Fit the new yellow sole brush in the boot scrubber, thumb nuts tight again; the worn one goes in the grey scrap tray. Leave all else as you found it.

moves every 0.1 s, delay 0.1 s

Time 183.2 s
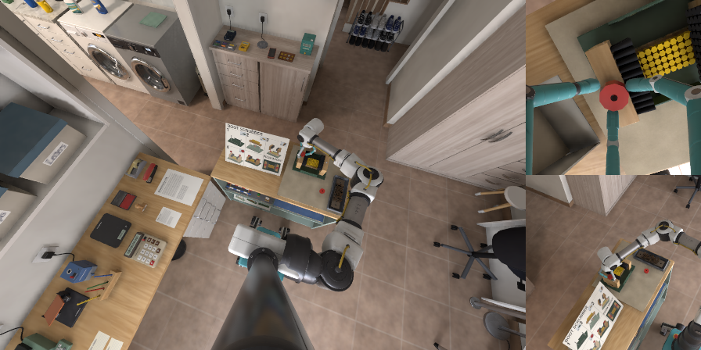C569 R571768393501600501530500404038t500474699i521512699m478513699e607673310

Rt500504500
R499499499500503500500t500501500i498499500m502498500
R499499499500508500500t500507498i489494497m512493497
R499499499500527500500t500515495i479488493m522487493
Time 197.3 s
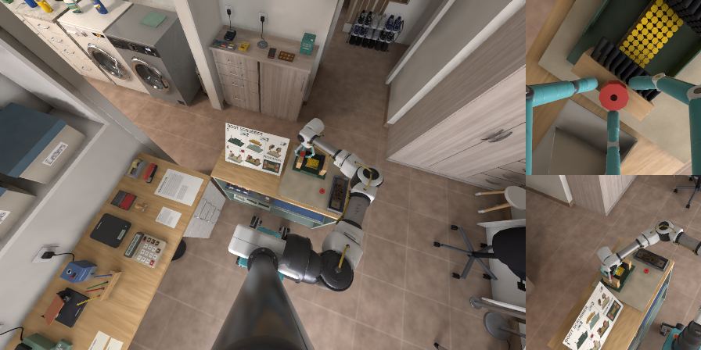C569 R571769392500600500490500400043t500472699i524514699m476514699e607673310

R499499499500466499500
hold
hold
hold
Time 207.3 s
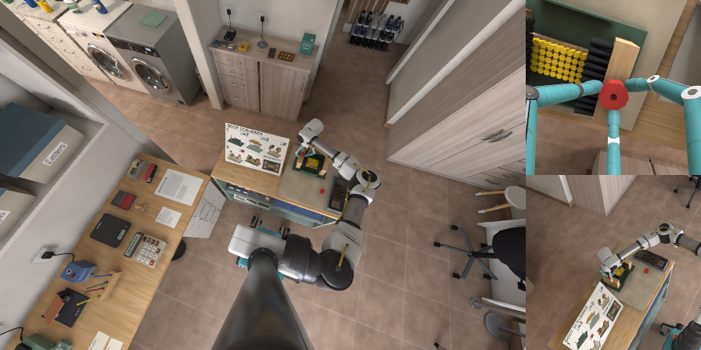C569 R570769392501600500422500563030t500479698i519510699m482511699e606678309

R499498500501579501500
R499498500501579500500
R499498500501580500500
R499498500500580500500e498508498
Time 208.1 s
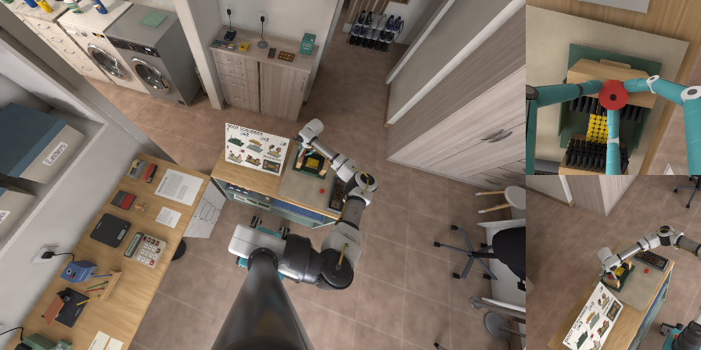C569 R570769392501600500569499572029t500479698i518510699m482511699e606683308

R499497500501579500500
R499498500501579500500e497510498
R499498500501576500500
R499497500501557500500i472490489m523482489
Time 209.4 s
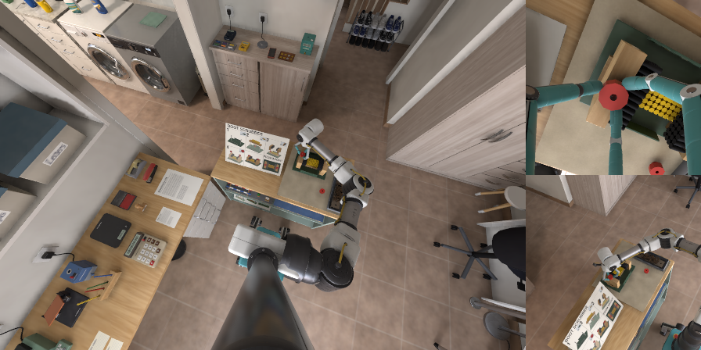C569 R570769392500600500592500460030t500479698i520507699m484514699e605688307

Rt500499500i502501500m499501500
Rt500499500i502501500m499500500
Rt500495500i506504500m495502500
Rt500492500i505506500m493501500
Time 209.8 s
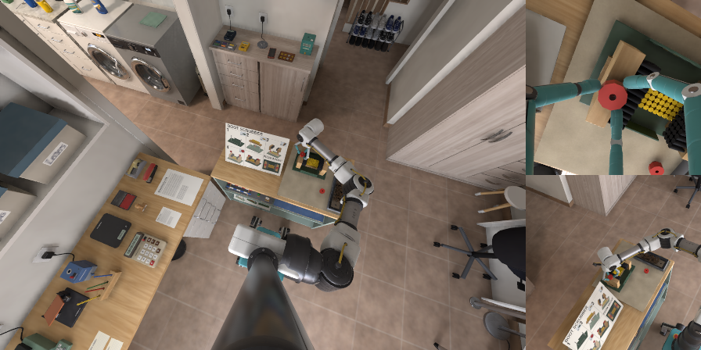C569 R571769392500600500592500460035t500476699i522508699m481516699e605688307

Ri503506500m493500500
Rt500498501
Rt500500501
hold
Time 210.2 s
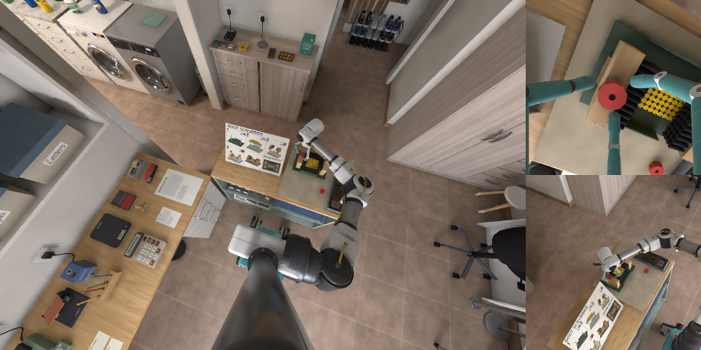C569 R571769392501600500592500460049t500469699i527515699m474516699e605688307

R498498499
Ri500501501
R498496499
R499487499500499500500
R500478497500495500500
R506474487500484500500e519486491
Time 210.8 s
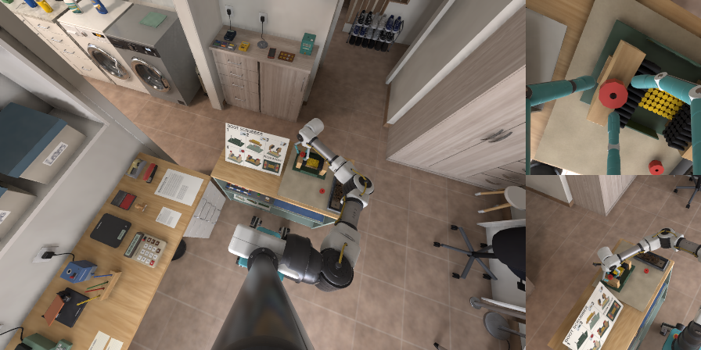C569 R571768392500600500592500460050t500469700i527516700m473516699e605688307

R513478474500470500500e530486483
R519489464500456500500e538488474
R523500458499447500500
R523508458499441499500
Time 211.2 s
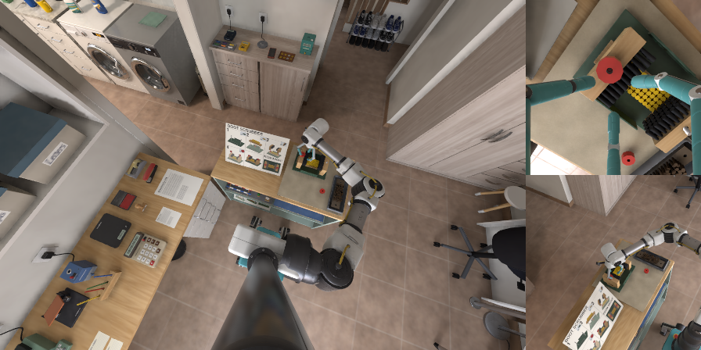C569 R575762385500600501599500490050t500469700i527516700m473516699e613684303

R522511459499439499500
R520513462499438500500
R519513463499438500500e527496470
R519513465499437500500e525494471
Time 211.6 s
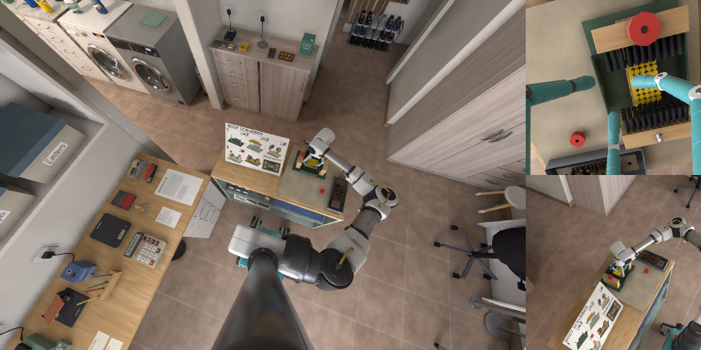C569 R581765374501600501586499551050t500469700i527516700m473516699e623683293

R519512466499437500500e523493472
R518512466499437499500e522494471
R518512466499437499500e520494472
R518512465499437499500e520493471
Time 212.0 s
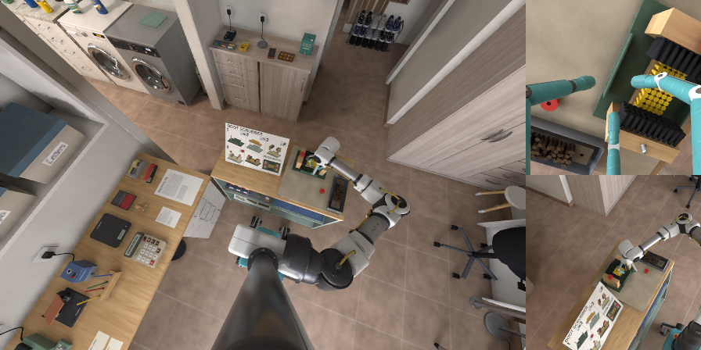C569 R587769363501600501537499593050t500469700i527516700m473516699e630681285

R519512465499438500500
R520513464499438500500
R520513463499438500500
R522514459499437500500
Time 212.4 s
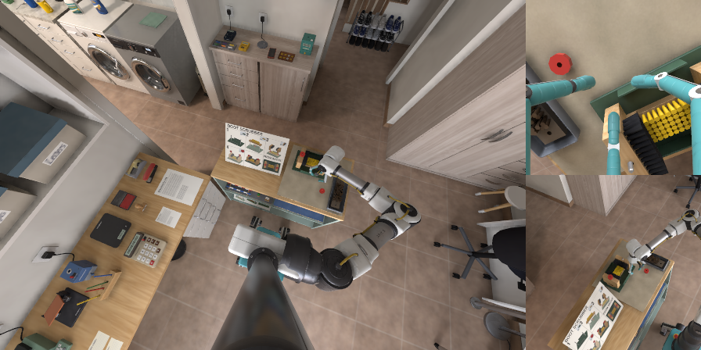C569 R593773353500600500473500596050t500469700i527516700m473516699e636679276

R523515457500438500500e518492462
R523515457500445499500
R521514460500454499500
R515510471500469500500
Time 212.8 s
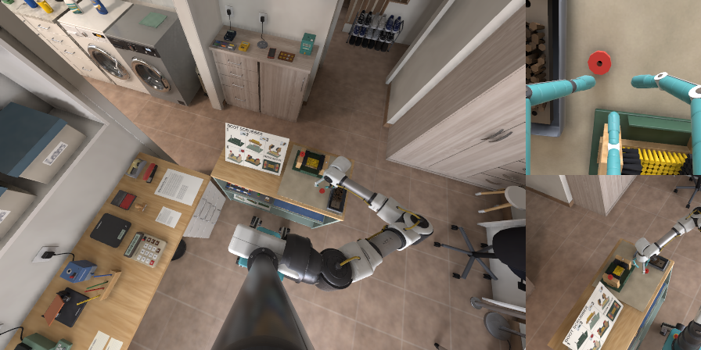C569 R600778341500600501422500562050t500469700i527516700m473516699e641677265

hold
hold
hold
hold
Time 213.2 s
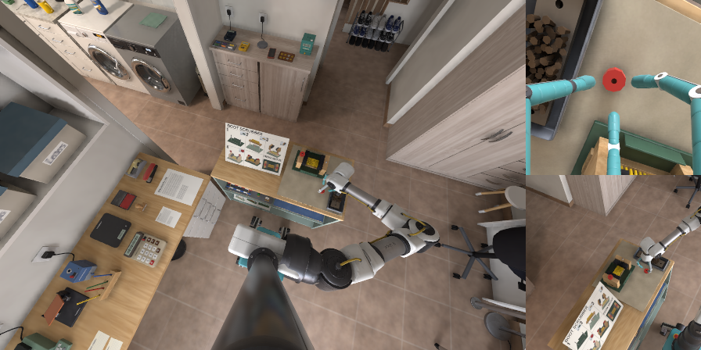C569 R603780335500600501411500545050t500469700i527516700m473516699e643676259

hold
R499510499499500499500
R498522499
R498529498
R499529499
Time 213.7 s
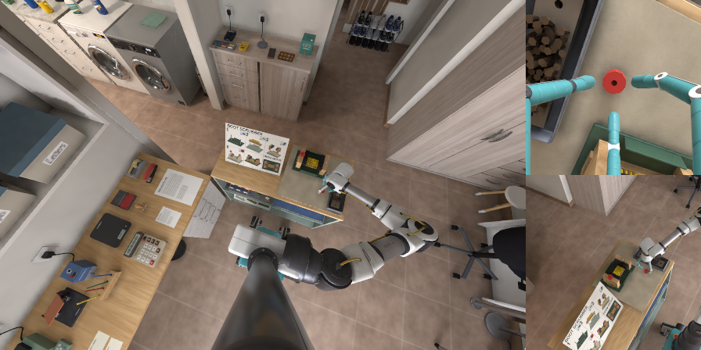C569 R603783335500600500410500544050t500469700i527516700m473516699e643677259

R498524499
R499519499
R498512499
hold
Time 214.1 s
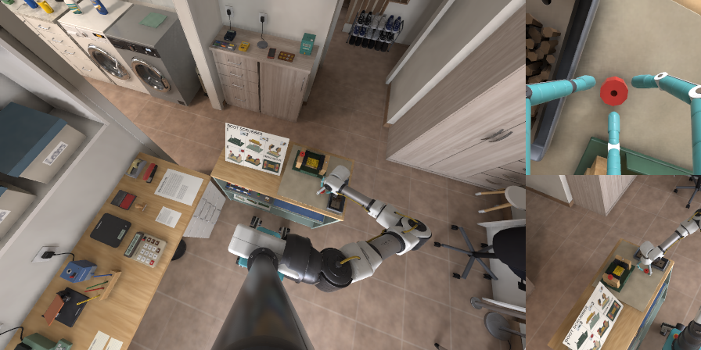C569 R603791335501600500410501544050t500469700i527516700m473516699e641681261

hold
hold
hold
Rt500503500i497498500m501499501
Rt500508500i495497500m506496501
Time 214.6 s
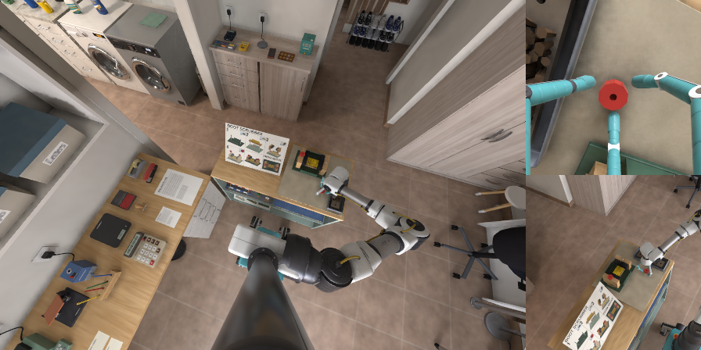C569 R603793335501600500410501544050t500469700i527516700m473516699e641682261

Rt500505500i495497500m509494500
Rt500505500i495497500m505497500
Rt500501500i498499500
Rt500507498i491495497m508495497
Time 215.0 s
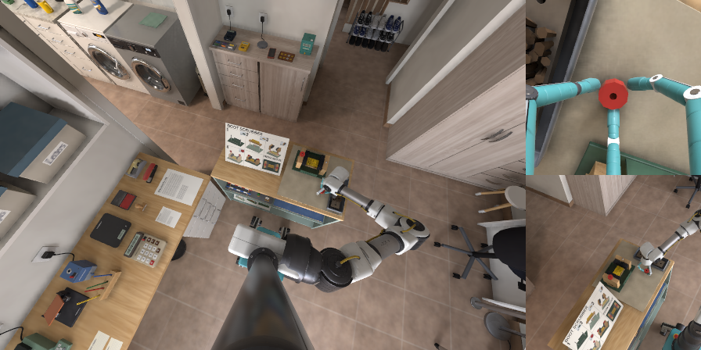C569 R603793335501600500410501544035t500476700i521512700m481511700e641682261

Rt500515495i482490493m518490493
Rt500516495i481488493m519489493
R499496499i481488493m519489493
R499486499t500515496m519488493
